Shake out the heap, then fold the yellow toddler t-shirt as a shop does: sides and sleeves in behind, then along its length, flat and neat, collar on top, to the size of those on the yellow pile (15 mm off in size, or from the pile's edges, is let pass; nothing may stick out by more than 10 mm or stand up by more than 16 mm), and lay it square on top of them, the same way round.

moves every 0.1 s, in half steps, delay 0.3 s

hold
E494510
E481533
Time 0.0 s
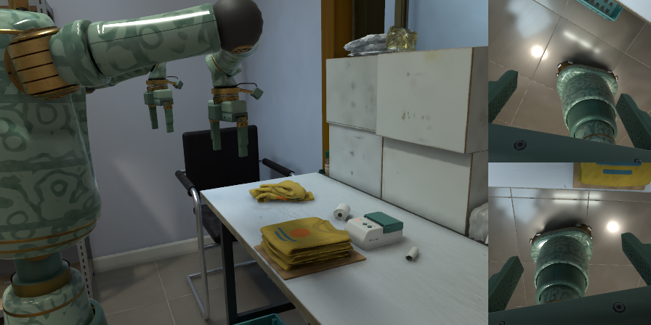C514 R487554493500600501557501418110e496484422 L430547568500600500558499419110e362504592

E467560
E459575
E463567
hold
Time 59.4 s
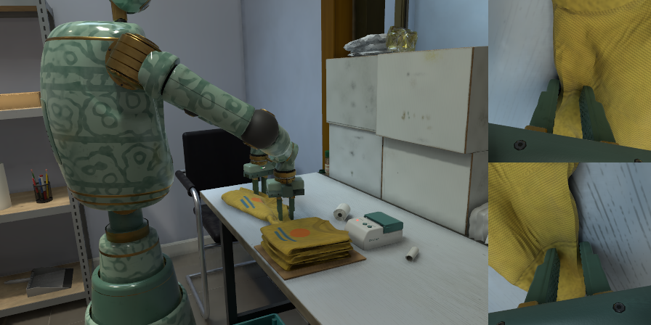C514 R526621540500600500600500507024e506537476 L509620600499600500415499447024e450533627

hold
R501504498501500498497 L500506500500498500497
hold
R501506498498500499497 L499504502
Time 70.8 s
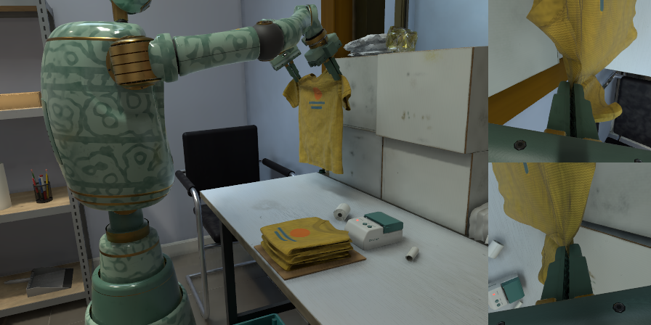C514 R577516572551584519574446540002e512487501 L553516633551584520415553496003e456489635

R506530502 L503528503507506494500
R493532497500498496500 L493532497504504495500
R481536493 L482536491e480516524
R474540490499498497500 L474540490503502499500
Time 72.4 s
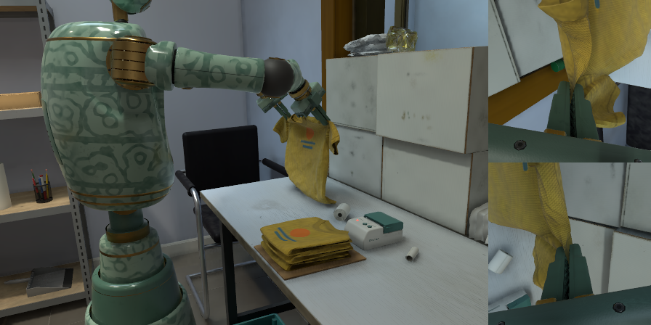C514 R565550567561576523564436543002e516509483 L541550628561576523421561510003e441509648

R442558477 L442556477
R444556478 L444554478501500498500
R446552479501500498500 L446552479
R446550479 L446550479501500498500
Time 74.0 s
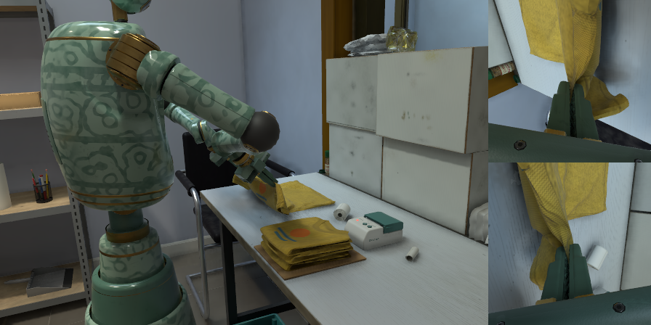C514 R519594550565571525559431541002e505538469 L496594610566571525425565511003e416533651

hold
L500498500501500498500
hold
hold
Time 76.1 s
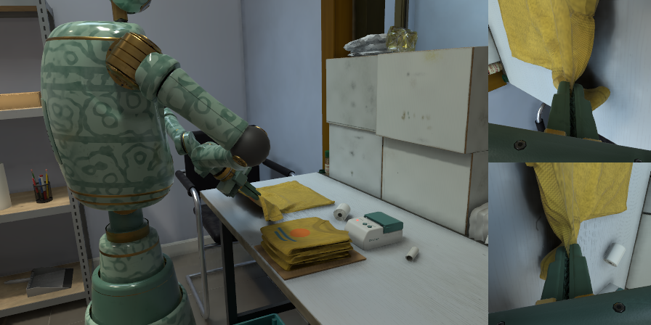C514 R504603544567569526554430547002e500545467 L481603605567569526427567512003e409538649

R474516490 L474516490
R483510493501500498500 L483510493
R491506496 L491504496501500498500
hold
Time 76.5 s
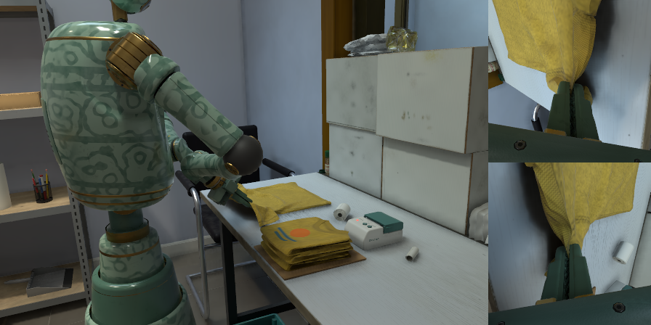C514 R497607541569568526552429546002e495550467 L474607602569568526428568512003e406541648

hold
L500500500
hold
hold
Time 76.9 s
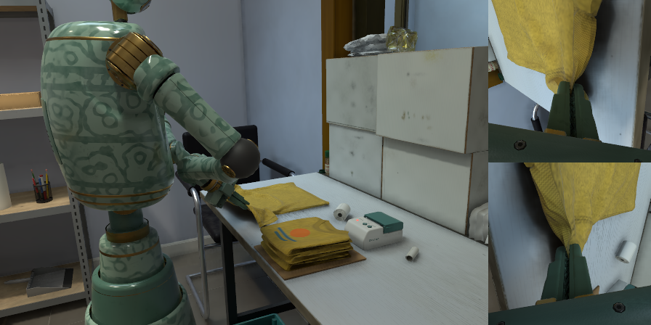C514 R496608541569567526552428546002e494552466 L472608601569567526429569513003e405542647

L501498498
L502500494
L504500489498498499500
L508502480496496499500
L508502473496496499500
L512502470496496499500
L511500472496496499500
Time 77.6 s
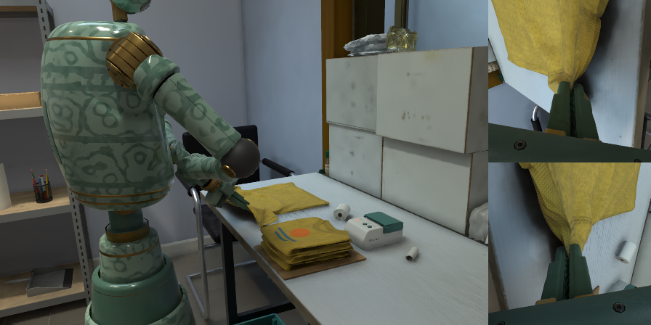C514 R496608541569567526552428546002e494551466 L473609600569567526429569512003e406543646

L509500478496496499500
L507500483
hold
hold
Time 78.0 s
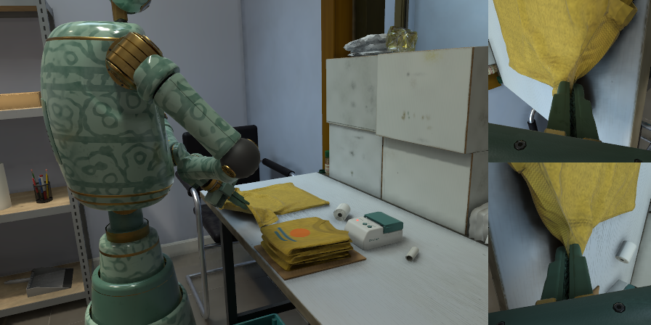C514 R496608541569567526552428546002e494551466 L475609594569567527429570508003e408548642

hold
hold
hold
R498502499 L498504499498498499500
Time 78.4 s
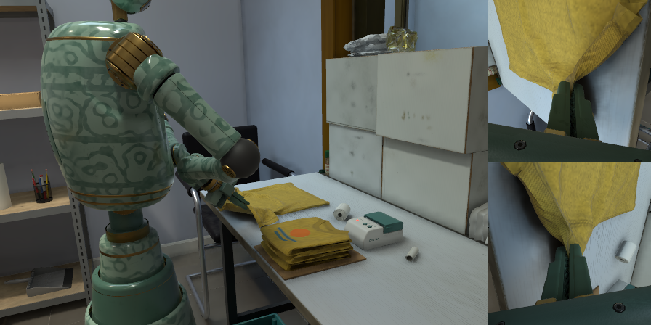C514 R496608541569567526552428546002e494551466 L476609592569567527429570506003e409549640

R498506499503502499500e500500504 L496508499496496499500
R496512499504504500500 L496512500494494498500
R496514499506504502500 L493516502493492497500e499502497
R494514498506504502500 L493516502493492497500
R495512496506504502500 L495514502493492495500
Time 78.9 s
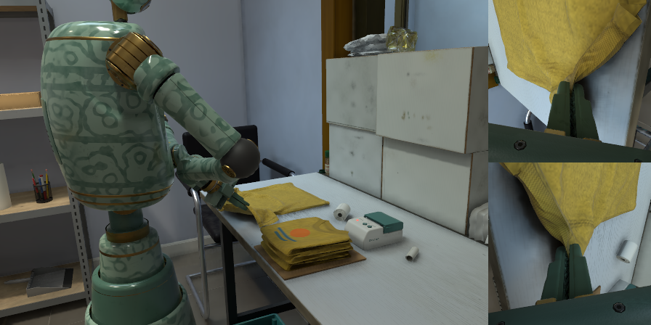C514 R496609541570567527552427545002e494552467 L476610592569567527430571504003e408550640

R494512498504504501500 L493510506493494497500
R494510498 L491506512494496498500
R494508500502502501500 L488506519496496499500
R494508500 L485506522496496499500
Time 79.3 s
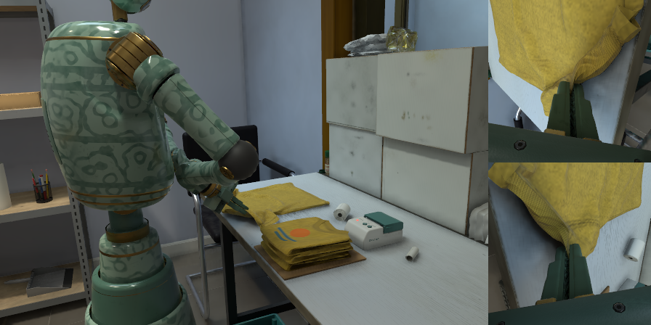C514 R495612540569567527555427540002e493553466 L475614593569567527432573496003e408551639

R496508499502502501500 L484504524496496499500
R496508499502502501500 L486502520496496499500
R496506499 L487502516
L491502512498498499500
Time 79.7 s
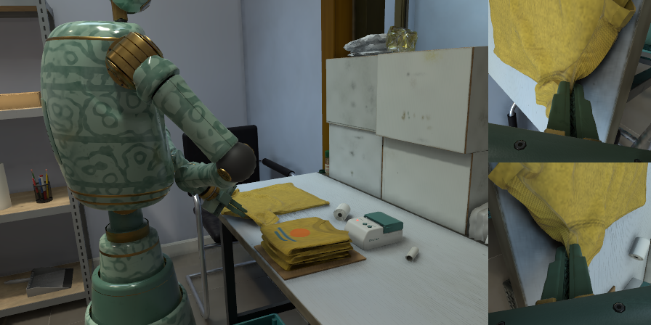C514 R494615540569567527556427539002e491554467 L472615597569567527432573491003e405549641

R498500499
hold
hold
R500500500
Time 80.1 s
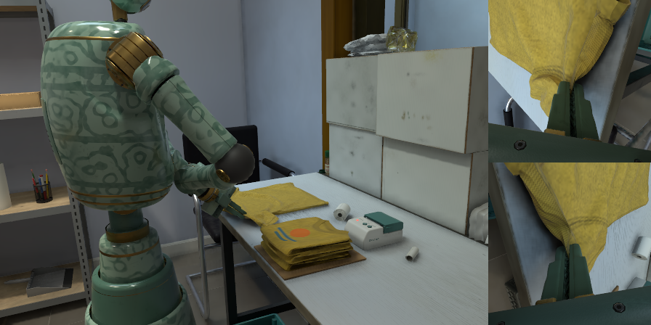C514 R493616540569567527556426538002e490554467 L470616600569567527433573489003e402547643

R500500500502500501510 L500498500500500500510
R500500500502500501505 L500498500500500500505
hold
R500498500501500498505
L498500499500500500505
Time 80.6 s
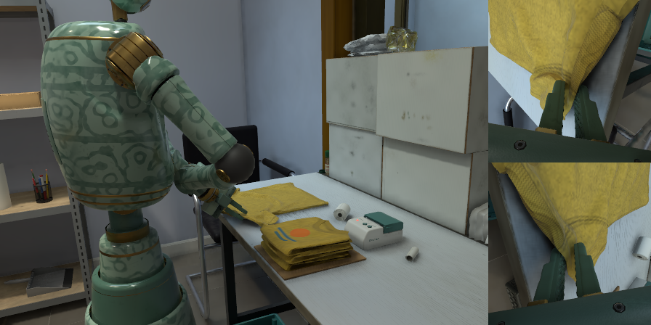C514 R493616540569567527557426537010e490554467 L470616600569567527433573489013e402547644

R498500499
R498500499500500500505 L500500500500500500505
hold
hold
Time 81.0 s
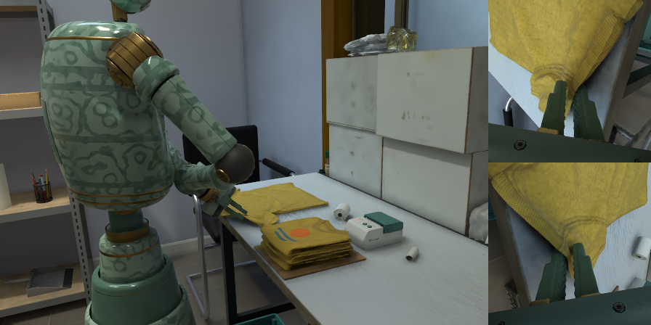C514 R493616540570566527556426537009e490554466 L470616600569567527433573489010e402547644

R495498496 L493498497
R488496493 L485496494
R480494490 L479492494
R477490487 L474488494
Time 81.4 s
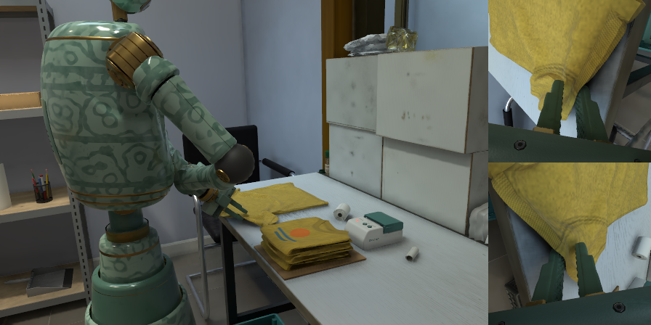C514 R493616540570566527556426537014e490555466 L470616600569567527433573489015e402547644

R477488487e492506493 L474486494
R483484489499502502505e496504494 L479484498500498500505
R489476489503508510500e497500486 L486478503492494505500e494484515
R492466488503512519507 L488468508485488511505e496474522
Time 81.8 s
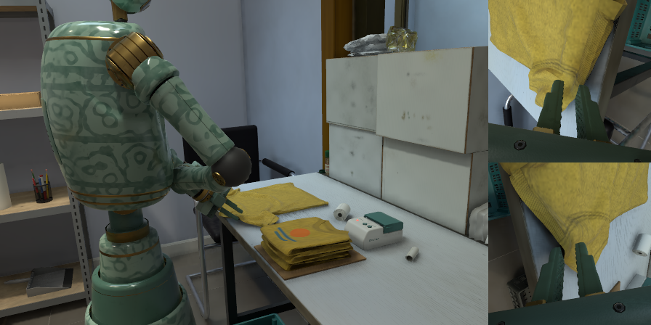C514 R489614538570566527556426537014e488556465 L465614599569567527433573489015e399547644

R495464490503512519500 L489454511482486514500
R498478493503506510500 L490446509482488512500
R501494498501502503500 L493464506489492506500
L497488501
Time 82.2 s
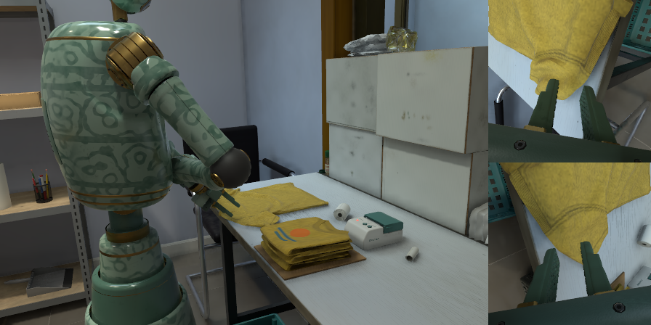C514 R486608535565572525565431532025e488556461 L462608600564573526430568479025e397544647

hold
L501500498500500500500
hold
R500498500 L500498500500500500504
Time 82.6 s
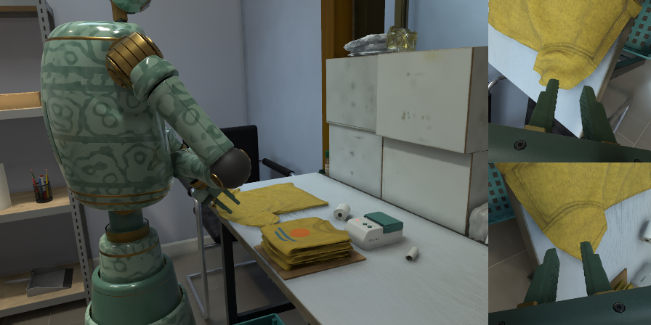C514 R486607535563574524567433530025e488555460 L460602601559577523428564471025e395539650

R502496501501502503500 L501496503497498501500
R504492500502506505503e511492504 L503492508497496503508
R508486501503510510500 L505486510494492504500
R513478501503512514500 L507480516489488506504
R515472500504516517500 L507474520486484508500
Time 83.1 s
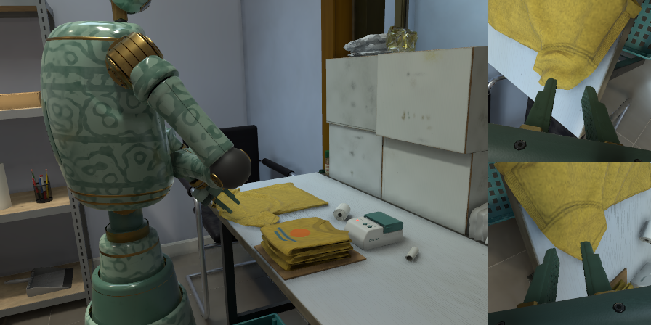C514 R486606535563574524568433530025e488555460 L461602601559578523428563470029e395539650

R517468500505520519503 L509470521486482509504
R519466501506522522500 L511468521485482511500
R521464502508522524500 L512468524482480512505
R519462501508522524500 L513468522482480512500
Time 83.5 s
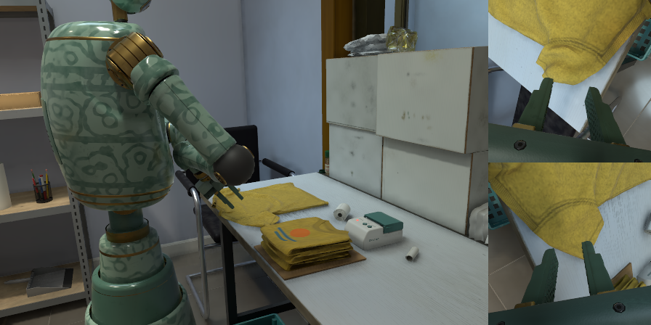C514 R489602535558579520576439521028e490554459 L462598604553582522429557460037e395536652

R519460501506524524504 L511468521482480512504
R517460500506522524500 L510470519483480511500
R515462500505522521500 L511472517485480511505
R515460495504524517500e522480509 L509474514487478510500
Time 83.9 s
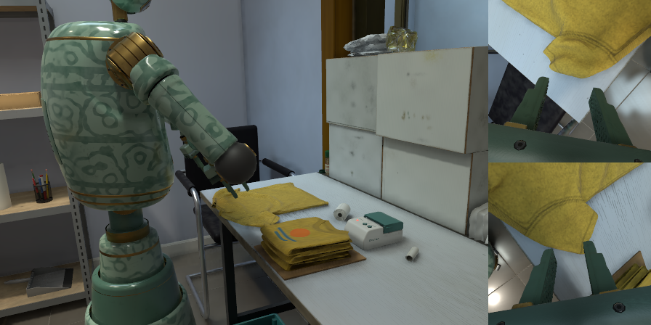C514 R493595535546587516588453505031e492552458 L465591609543588518432545443046e397530655

R515458495500526515500e525476514 L510476513489474511505
R516456493500530515500e528472517 L510476513489470511500
R513452494500532517503 L509474514489468511505
R514448492500534517500 L511474515489466513500
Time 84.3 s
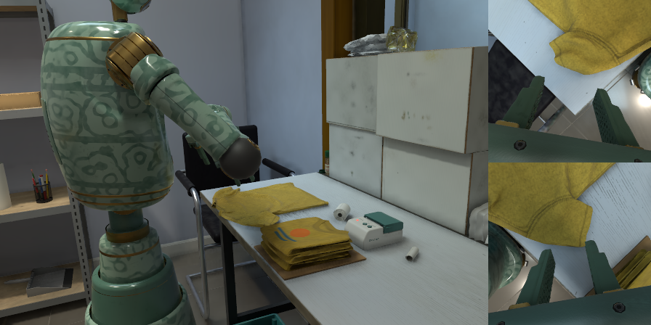C514 R497586535534593513594468487035e495549459 L467585613533593513439532428055e399525658

R514444492500534517500 L512476513489466513505
R514444491499534519500 L510476513489466513500
R512444492499534519500 L508474512490468513505
R511446494500532517500 L509476510490468513500
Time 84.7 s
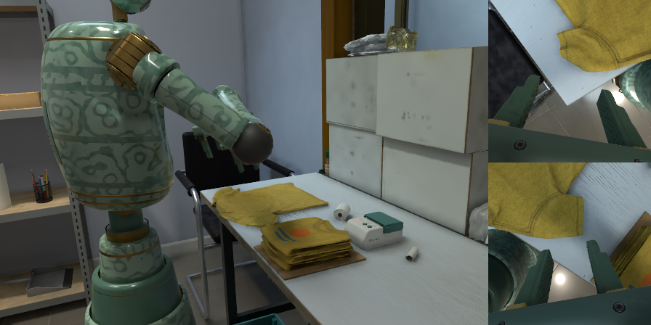C514 R500576534525597506591479465038e502541462 L469579616522597512456521413065e403522658

R511448494500530517500 L509478510489470511505
R511450494500528515503e517456496 L509480510490472509500
R508454495499524513500 L508482507492474510505
R506462496500520511500 L507484505493478508500
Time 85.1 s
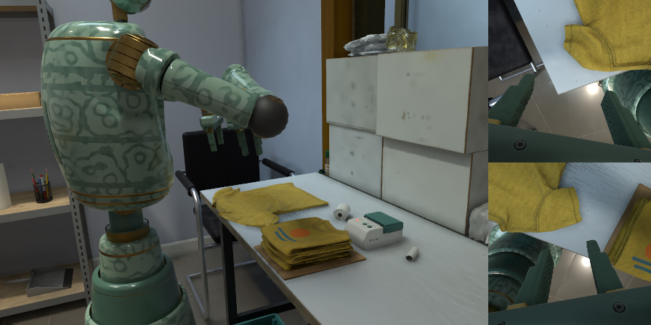C514 R503564532513599502582490443038e511527463 L471574618510599508477510403075e408519659

R506470496501518509500 L505486504495484507505
R503478497500512506500 L503490503496488505500
R503486499500508504500 L501494503497492503500
R500494500
